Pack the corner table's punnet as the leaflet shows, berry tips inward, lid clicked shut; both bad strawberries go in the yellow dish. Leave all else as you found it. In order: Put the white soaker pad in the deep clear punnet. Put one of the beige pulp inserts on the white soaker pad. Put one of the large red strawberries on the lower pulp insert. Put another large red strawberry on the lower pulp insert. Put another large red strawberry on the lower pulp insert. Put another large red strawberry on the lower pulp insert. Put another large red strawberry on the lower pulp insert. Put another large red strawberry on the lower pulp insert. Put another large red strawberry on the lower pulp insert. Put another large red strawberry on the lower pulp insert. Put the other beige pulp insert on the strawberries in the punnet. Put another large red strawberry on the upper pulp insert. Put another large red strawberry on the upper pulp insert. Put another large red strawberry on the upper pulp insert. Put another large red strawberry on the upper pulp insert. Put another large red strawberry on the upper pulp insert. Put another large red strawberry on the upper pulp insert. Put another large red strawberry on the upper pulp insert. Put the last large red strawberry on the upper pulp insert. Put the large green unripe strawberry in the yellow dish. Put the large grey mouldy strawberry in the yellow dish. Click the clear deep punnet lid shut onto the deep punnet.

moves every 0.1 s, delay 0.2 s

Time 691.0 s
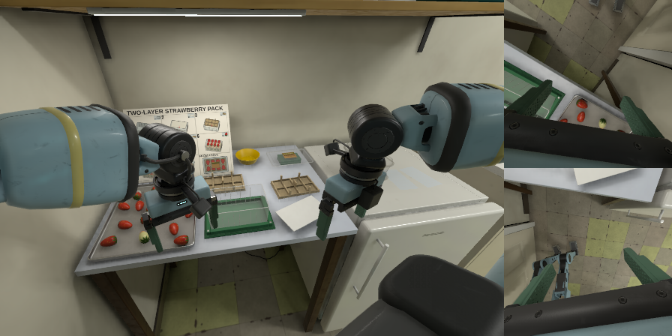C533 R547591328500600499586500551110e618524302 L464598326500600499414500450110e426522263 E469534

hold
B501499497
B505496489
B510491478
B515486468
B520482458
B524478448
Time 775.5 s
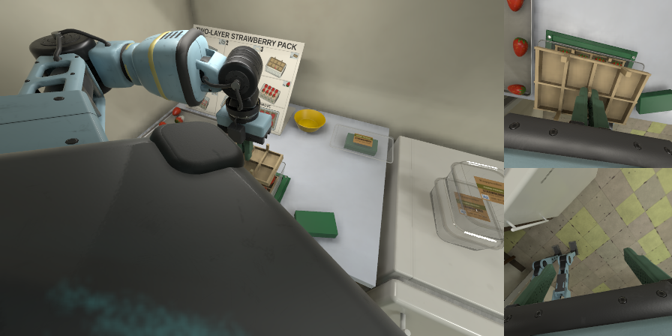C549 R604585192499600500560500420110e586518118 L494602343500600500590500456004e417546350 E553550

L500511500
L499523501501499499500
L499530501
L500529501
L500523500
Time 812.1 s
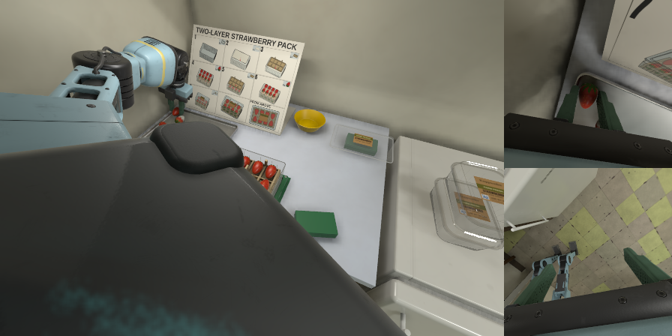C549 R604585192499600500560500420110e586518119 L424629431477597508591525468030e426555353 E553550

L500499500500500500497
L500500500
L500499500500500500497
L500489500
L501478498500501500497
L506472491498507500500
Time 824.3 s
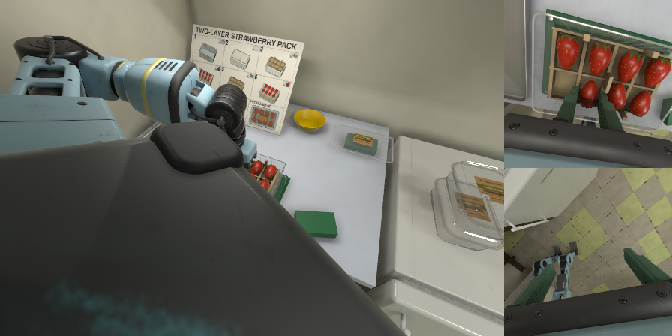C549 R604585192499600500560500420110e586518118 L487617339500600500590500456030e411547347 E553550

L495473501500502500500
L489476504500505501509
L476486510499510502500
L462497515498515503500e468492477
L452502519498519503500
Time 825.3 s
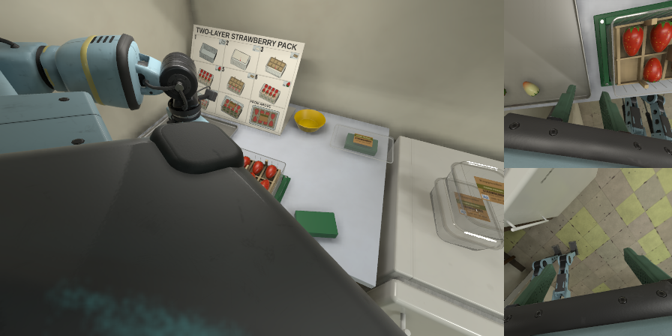C549 R604585193499600500560500420110e586518119 L454608353492600496561501420039e388538326 E553550

L446507521496522503500e488493480
L446509521495522503500e491494485
L447512521495522503500e495495490
L448513521495522503500e497498494
L451515520495521502500
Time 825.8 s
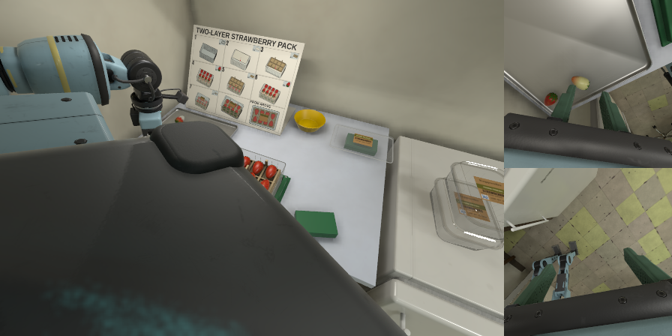C549 R604585193499600500560500420110e586518119 L425613364485599491524495403039e382535316 E553550

L455515518495519502500
L465512513496514502500
L476508509498510501500
L489504505
L496501502500502500500
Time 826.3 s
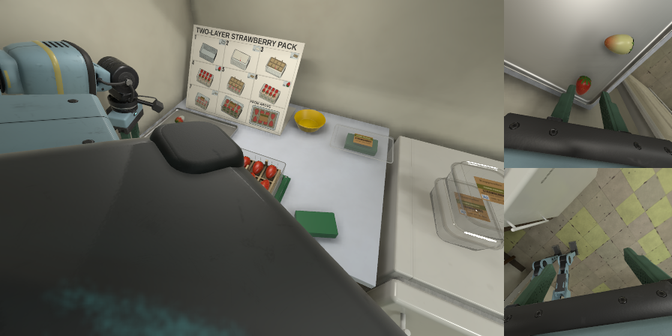C549 R604585193499600500560500420110e586518119 L404619373480597489495487401039e382534316 E553550

hold
hold
L500509499500505501497
L500519499500509501500e501505503
L500522500500507500500
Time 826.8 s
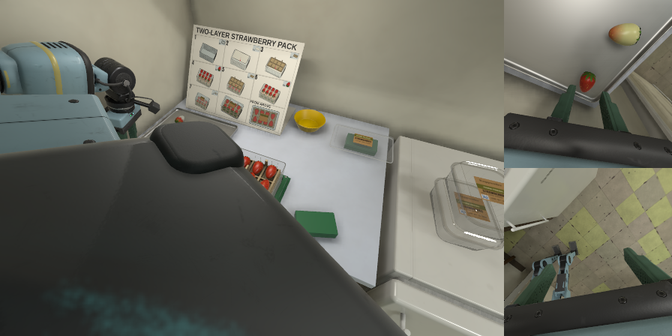C549 R604585193499600500560500420110e586518119 L403621373479597489490487401037e382534317 E553550

L500519501500503499497
L499511500
L500504500500500500497
L501500500
L501499500500500500497
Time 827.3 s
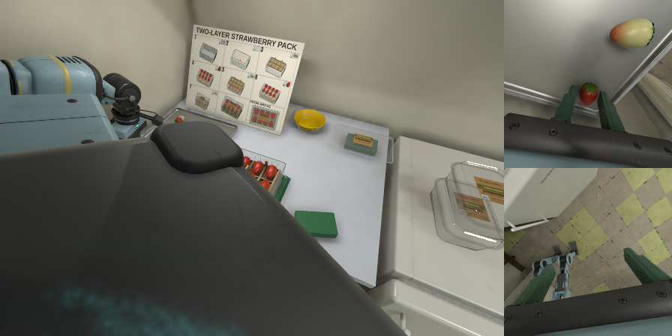C549 R604585193499600500560500420110e586518119 L402629373479597491484487402030e383536319 E553550

hold
L500498500500500500497
L500489500
L500477500500500500497
L499463499e493493486
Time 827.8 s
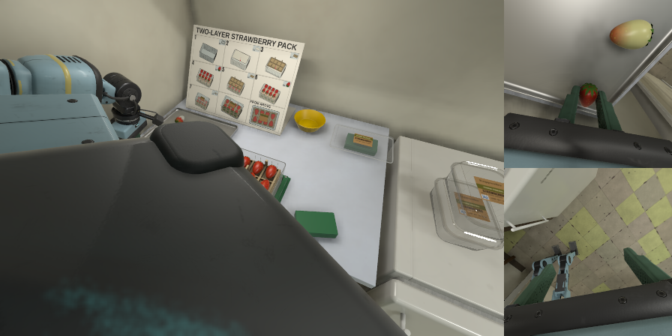C549 R604585193499600500560500420110e586518119 L403627373479597491484487402027e383536318 E553550

L500454499500500500497e493493485
L507457497499504499500e495493488
L515467494498510498500e497494493
L529481489497520497500e499497497
L541492485496528496500e501501502
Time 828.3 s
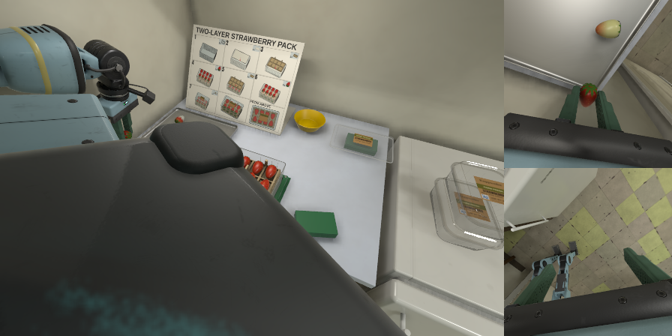C549 R604585193499600500560500420110e586518119 L406606372479597491476486404026e380532312 E553550

L550499481495534495500e503503507
L553500480496536494500e505504511
L554500480496537494500e507505514
L554500480496538495500e510507519
L555501479497538496500e513508523
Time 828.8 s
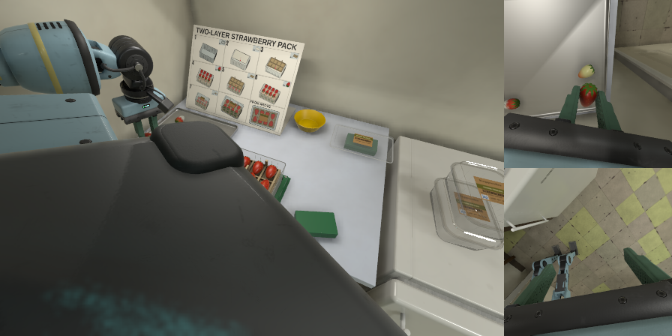C549 R604585193499600500560500420110e586518119 L432604362485599496424485437026e382533316 E553550

L555500479498537495500e517509526
L554502478497537496500e519510529
L554502480498537496500e525511532
L552505481499536496500
L548507481499533497500
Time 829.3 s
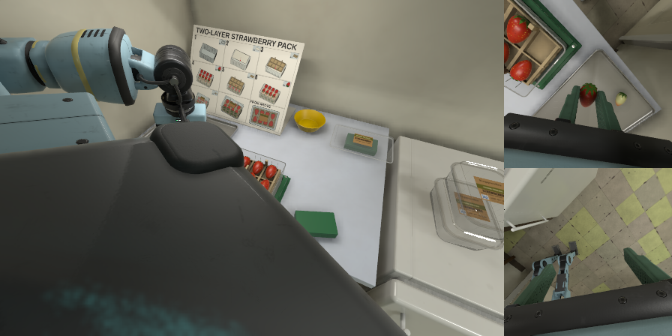C549 R604585193499600500560500420110e586518119 L458605351490599499401490496026e389537327 E553550

L536505485500525498500
L524505491500517499500
L512503496500509499500
hold
hold
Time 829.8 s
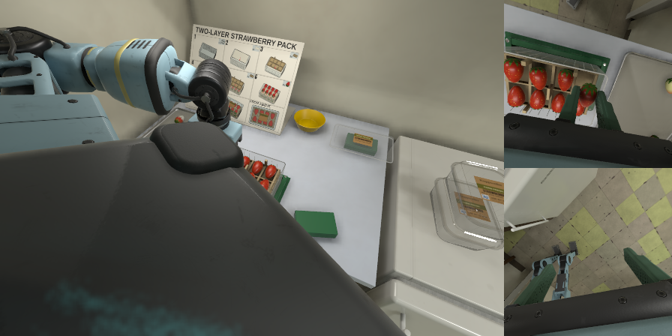C549 R604585192499600500560500420110e585518118 L478607343494600502410494544026e404543342 E553550

hold
L500500500
L500502500
L500511500
L500521500
L501523499
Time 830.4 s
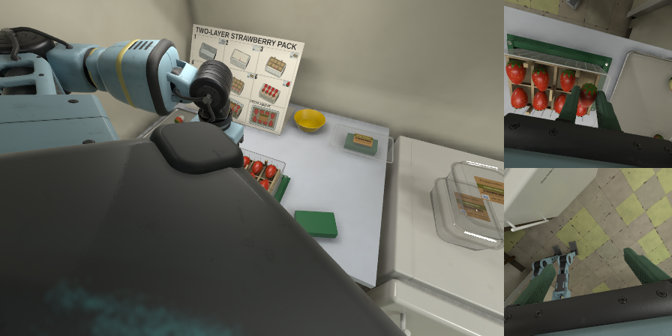C549 R604585192499600500560500420110e585518118 L478607343495600503410494544026e404543342 E553550

L501517500
L500509500
L500504500500500500504
hold
hold
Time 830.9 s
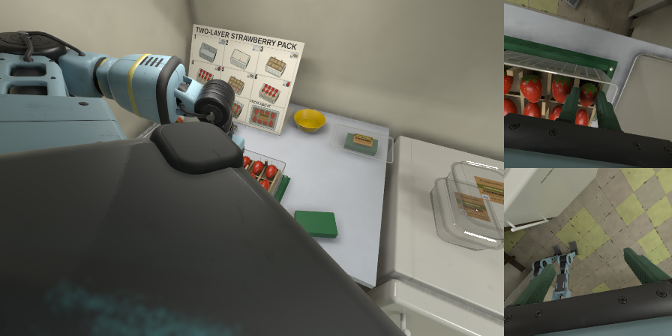C549 R604585192499600500560500420110e585518118 L478617343495600502410494544027e405544343 E553550

hold
hold
L500488500
L499476500
L493473502500498500500
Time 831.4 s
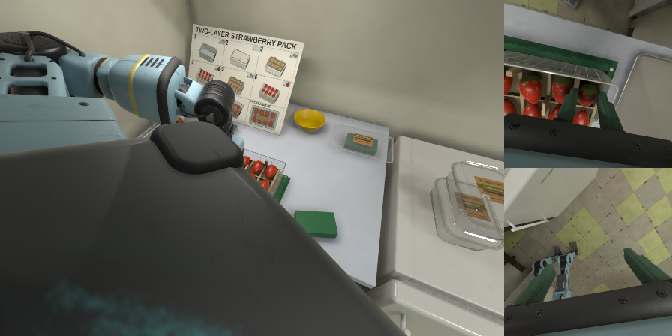C549 R604585192499600500560500420110e585518118 L478616343495600502410494544030e405544343 E553550

L484479505500496500509
L469490511500494501500e475491478
L455500516500492502500
L447506519500490502500
L443509520500489503500
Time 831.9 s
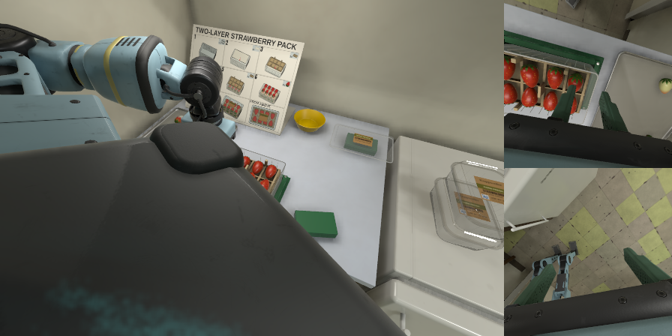C549 R604585193499600500560500420110e586518119 L468607347494600502407493537039e394539333 E553550

L443511520501489503500e475488465
L444514519501489502500e481491469
L447518518501490502500e486493476
L451519517501491502500e492494484
L462517513501493502500e496497491
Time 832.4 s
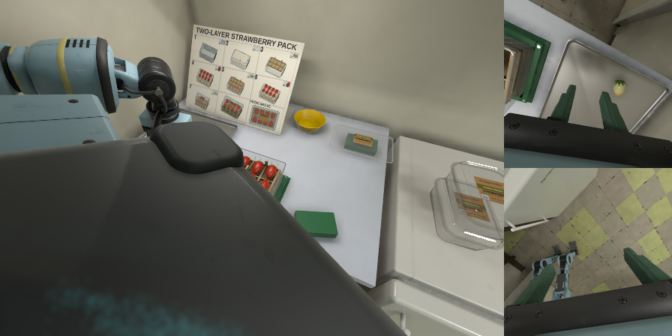C549 R604585193499600500560500420110e586518119 L441612356490599501402490520039e383534319 E553550

L475513509501495502500
L488506505
hold
hold
hold
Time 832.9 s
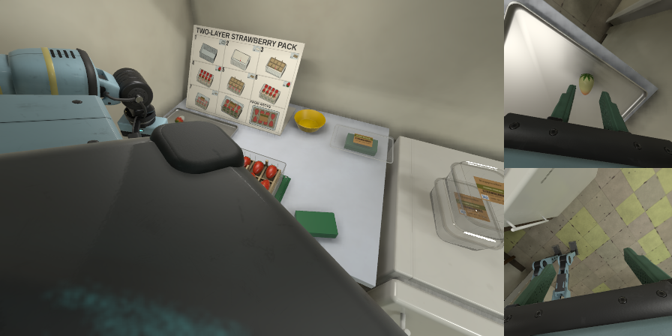C549 R604585193499600500560500420110e586518119 L424620363487599501401487508039e381532314 E553550

L500510499500494500497
L500519498500489500500
L500522499500491500500
L500519500500497500497
L500511500
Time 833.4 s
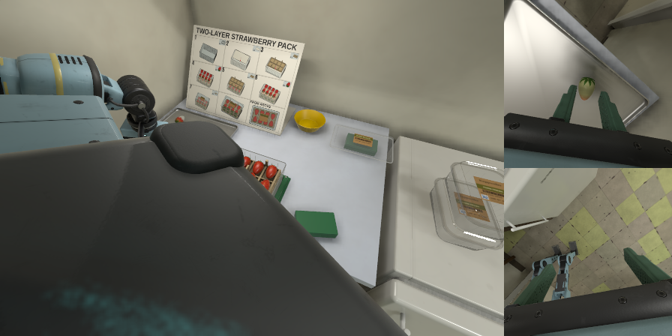C549 R604585193499600500560500420110e586518119 L424625362487599500401487499036e382533315 E553550

L500503500500500500497
L500500499
L500500499500500500497
L500500500
L500500500500500500497
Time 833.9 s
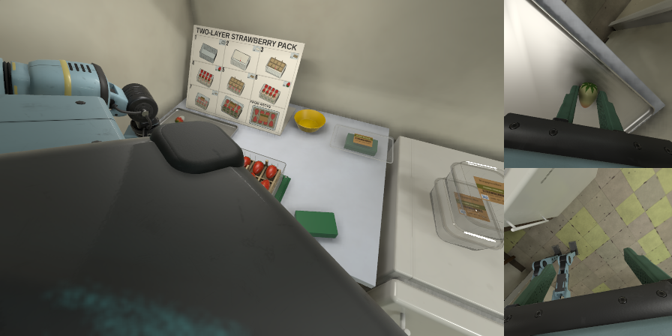C549 R604585193499600500560500420110e586518119 L424629362487599500401487497028e383534318 E553550

hold
L500498500
L500488500500500500497e496501493
L502476501
L509470502501498499500
L519472505501497498500
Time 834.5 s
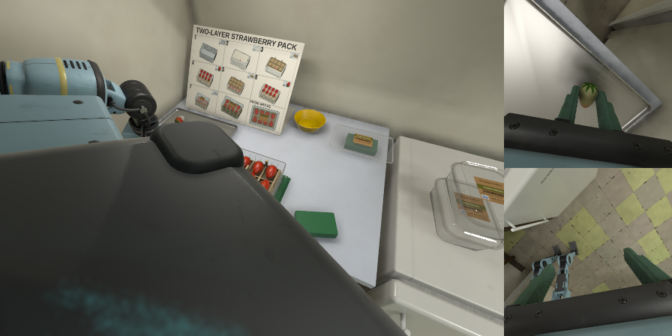C549 R604585193499600500560500420110e586518119 L424623362487599500401487497028e382533315 E553550

L535482510502494497500
L550492514504492496500e516514529
L558497516504491496500e521517535
L561498517504490495500e526516537
L561499516504490495500e531515537
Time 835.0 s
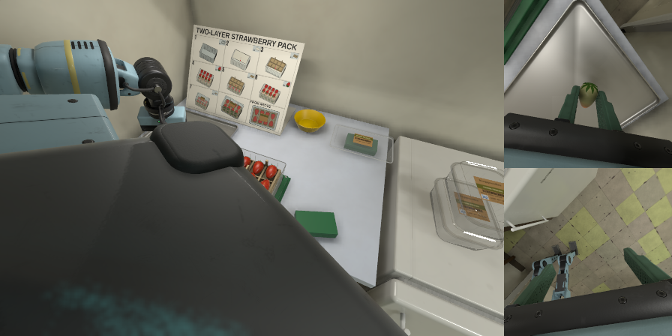C549 R604585193499600500560500420110e586518119 L445615368492600504401493485028e388537325 E553550

L562497516505490495500
L562497516505490494500
L561497517504490494500
L561498517504490494500
L561498516504490494500
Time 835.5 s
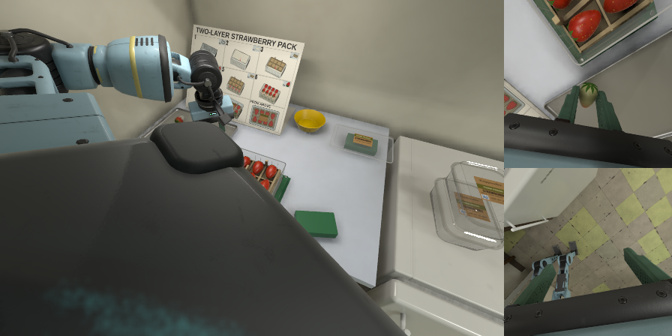C549 R604585193499600500560500420110e586518119 L478613377500599511406504466028e407545344 E553550

L560497516504491494500
L561497517504491493500e547508519
L560498517503490493500
L560498519503490494500
L559500523503491494500
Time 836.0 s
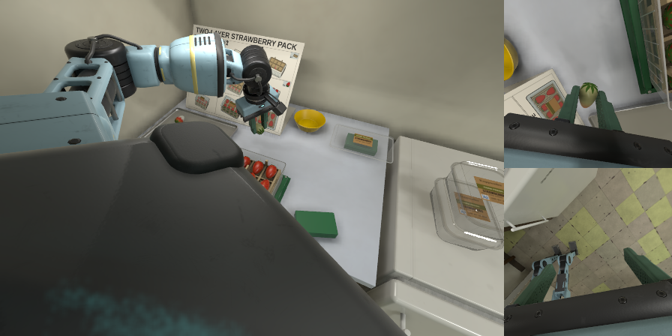C549 R604585193499600500560500420110e586518119 L511612386508598518415516450028e432550356 E553550

L557502528503491493500
L552505533503491493500
L548506536503492494500
L542507536503493495500
L535508535502494495500
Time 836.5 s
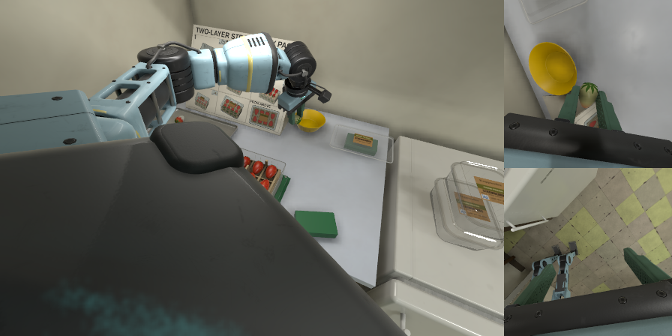C549 R604585193499600500560500420110e586518119 L541614401516596524427527437028e462555358 E553550

L528508531502496496500
L521506525502497497500
L513503516502498498500
L505501508
L500500503501500499500
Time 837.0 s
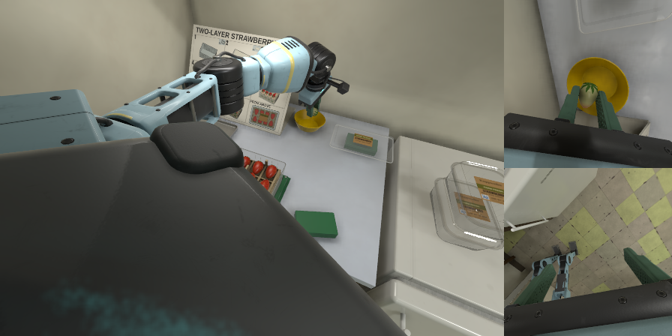C549 R604585193499600500560500420110e585518119 L555617414520594527434533432028e485558352 E553550

hold
hold
L500509502
L501517503
L501521502
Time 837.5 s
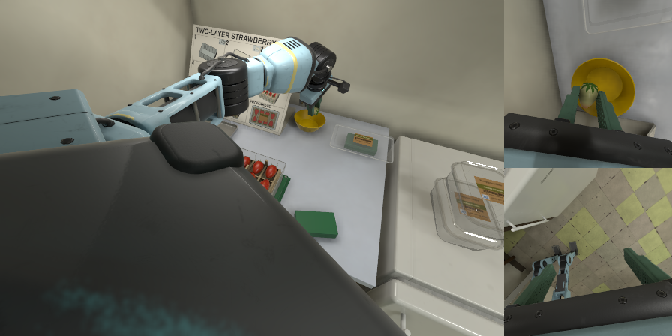C549 R604585193499600500560500420110e586518119 L556619416520594528435534432028e486558351 E553550

L500520501
L499518500
L500512500
L501505500
L500502500500500501504
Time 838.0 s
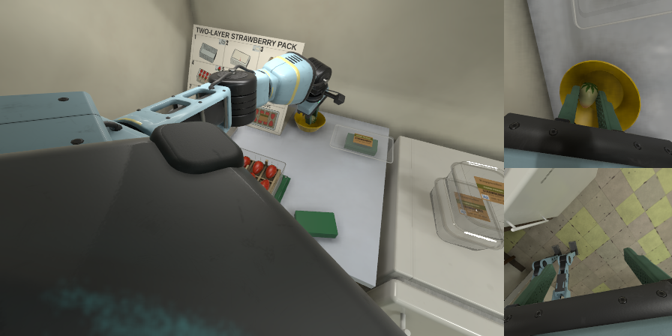C549 R604585193499600500560500420110e586518119 L556628416521594528435534432028e490562348 E553550

hold
L500500500500500500500
hold
hold
hold
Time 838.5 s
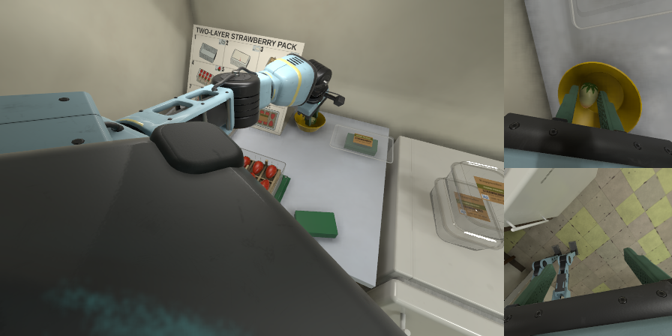C549 R604585193499600500560500420110e586518119 L556629416520594528435534432032e491563348 E553550

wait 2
L500488500
L499476499
L496471495500498499500
L492474488499496499510
L486481481498495499500
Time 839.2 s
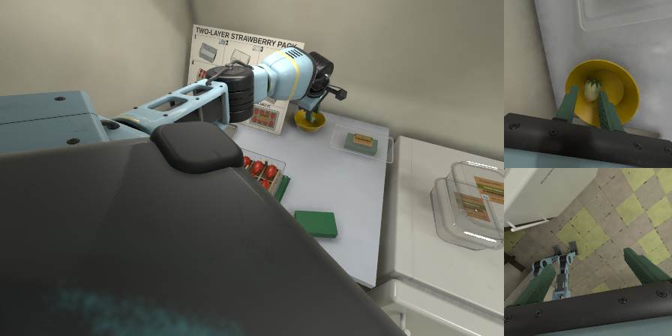C549 R604585193499600500560500420110e586518119 L555621415520594528435534432032e485559351 E553550

L481488473497493499500
L475492467496491499500
L467491463495488498500e451492508
L458491463494485498500e447491505
L449494473492481497500e446492502
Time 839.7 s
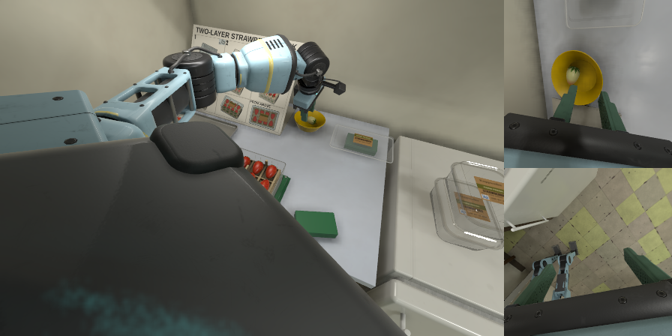C549 R604585193499600500560500420110e586518119 L543613400518595526447532421042e462556357 E553550

L442499487491478497500
L440502502491477498500
L440504511492477498500
L440506514492477498500
L440505515492477499500
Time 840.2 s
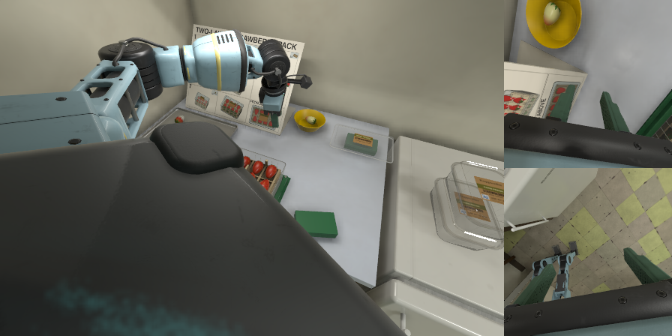C549 R604585192499600500560500420110e586518118 L513612395514597519484521404042e434552356 E553550

L440505516493477500500
L441505516494477500500
L441505516494477499500
L441505515494477500500
L440505515494477501500
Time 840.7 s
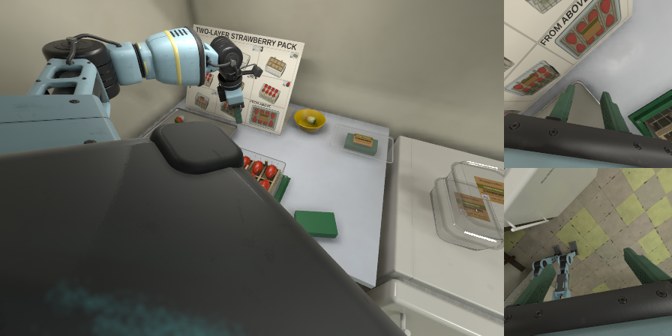C549 R604585192499600500560500420110e586518118 L481615403509599511527509404042e416548350 E553550

L440505515495477501500
L440505516495476501500
L442505515495477502500
L444505514496478502500
L448505513497480502500
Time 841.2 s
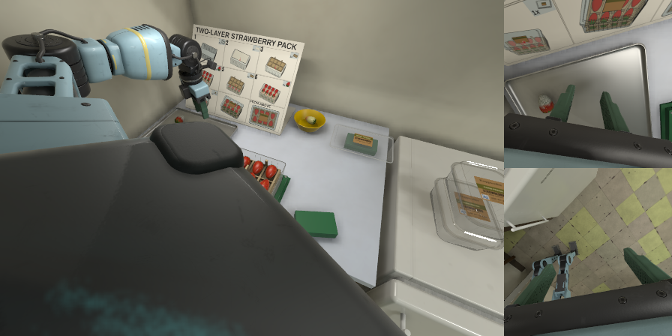C549 R604585192499600500560500420110e586518118 L449617412503600504565501424042e408545345 E553550

L461503510497485502500
L475502506498490501500
L489501503500495501500
hold
hold
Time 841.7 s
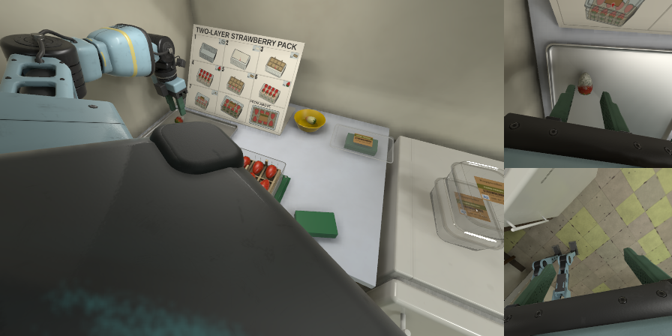C549 R604585192499600500560500420110e586518118 L431619417500600500582500443042e408545345 E553550

L500510501500489500500
L499520501500480500500
L500523501500485500500
L500519501500494500497
L500512500
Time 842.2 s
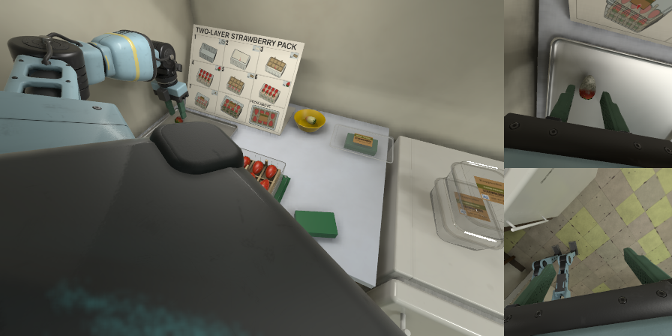C549 R604585192499600500560500420110e586518118 L430626417500600500592500460042e410547346 E553550

L500504499500500500497
hold
L500499500500500500497
hold
L500500500500500500497
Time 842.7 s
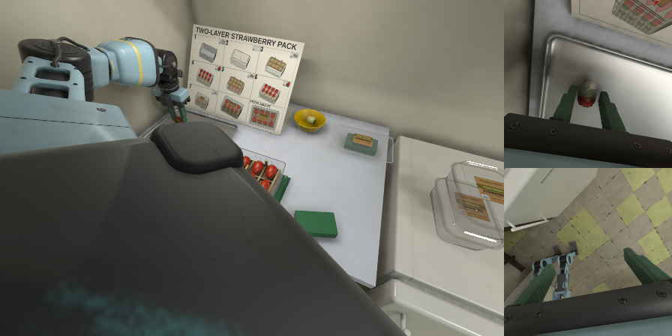C549 R604585192499600500560500420110e586518119 L430629417500600500592500461033e411548347 E553550

L500500500
L500500500500500500497
hold
L500500500500500500497
hold
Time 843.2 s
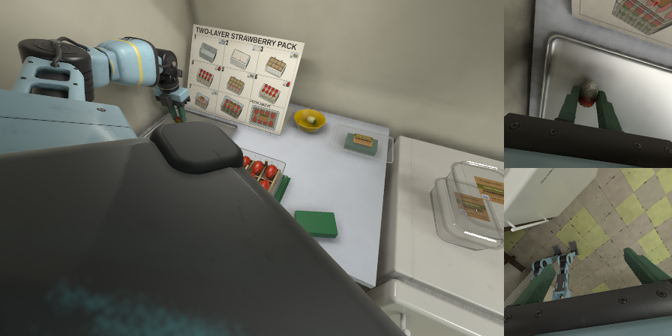C549 R604585192499600500560500420110e586518118 L430628417500600500592500461027e411548347 E553550

L500498500500500500497
L500488500
L501476500
L508470498501497499500
L519472495501493499500
L534481491502488498500
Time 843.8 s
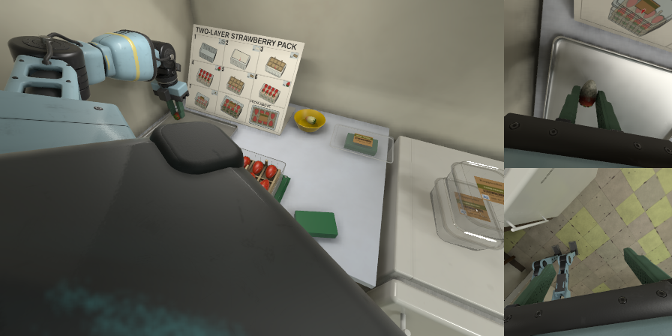C549 R604585192499600500560500420110e586518118 L432620417500600501593500463026e408546345 E553550

L549492488503483497500
L557497487503480496500
L560498486503479496500
L560498485502478496500
L560497485502478495500
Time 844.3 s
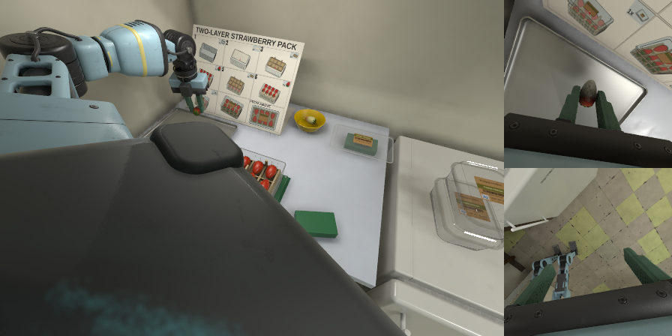C549 R604585192499600500560500420110e586518119 L457614410504600507600496493026e409545346 E553550

L560497485502478494500e519506511
L561497485502478494500e522504511
L560497485502479494500
L560498485502479494500
L560498485501479493500
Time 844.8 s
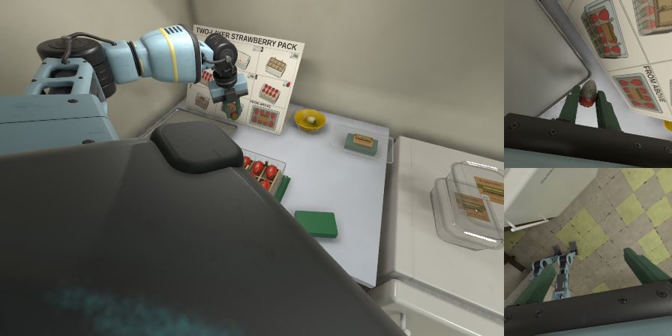C549 R604585193499600500560500420110e586518119 L490613402510599513594486532026e421549352 E553550

L560498486501479493500
L560498489501478493500
L561499495501477492500
L561501505501477492500
L559502515500478492500
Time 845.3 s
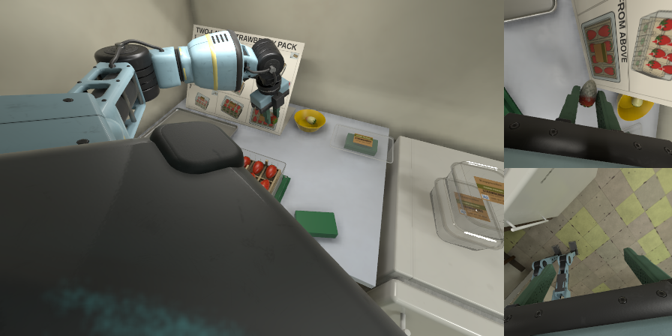C549 R604585193499600500560500420110e586518119 L522612396515597521571475566026e442554357 E553550

L553504524500480491500e555505499
L545506530500482492500
L533505527501486494500
L522503520501491496500
L510501512
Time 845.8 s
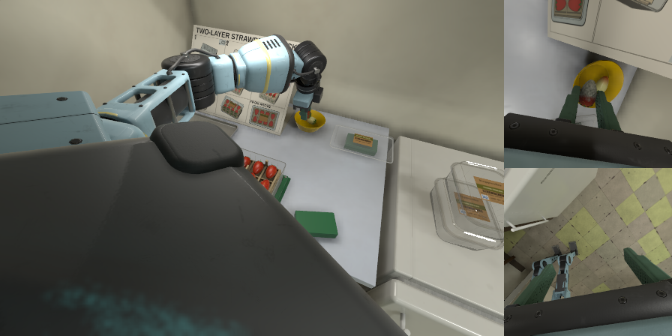C549 R604585193499600500560500420110e586518119 L548615406519595526542468585026e466558357 E553550

hold
hold
L499500501500499500500
hold
hold
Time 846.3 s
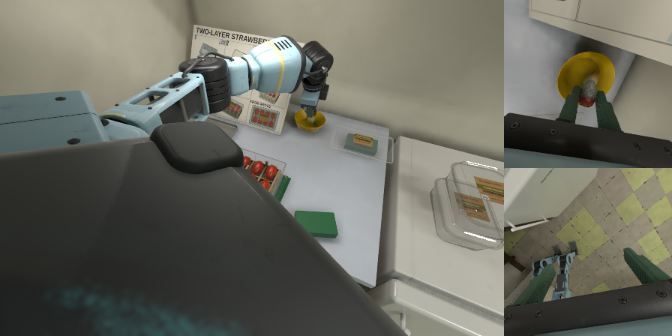C549 R604585193499600500560500420110e586518119 L552615410520594528536467587026e475558355 E553550

L499508500
L499516500
L499522500
L500521500
L500517500
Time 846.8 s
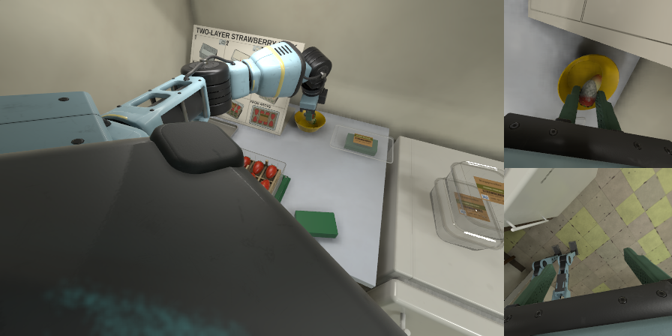C549 R604585193499600500560500420110e586518119 L552620410520594528536467587026e476560354 E553550

L500511500
L500506500
L500502500500500500504
hold
hold
